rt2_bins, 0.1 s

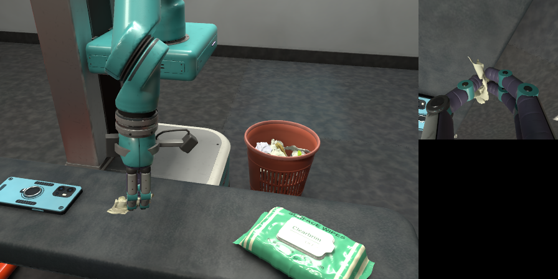R 180 -502 493, -6 -10 -99, 46 -89 6, 2, tips 0 -14 122, 10 3 123, -10 3 123. Camera 388 -926 876, -18 84 -51, 98 21 0

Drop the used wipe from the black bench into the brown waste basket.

0 128 128 128 128 128 128 250 128 128 128 128 128 128 128 128 128
